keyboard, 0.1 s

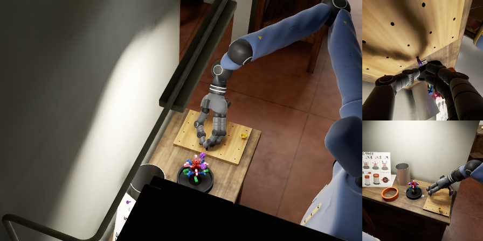R 116 1600 1208, -20 74 -64, 65 -39 -65, 12, tips 0 -18 177, 15 17 178, -15 17 178. Camera 1655, 1 78 63, 100 -2 0

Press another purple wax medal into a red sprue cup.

> f6
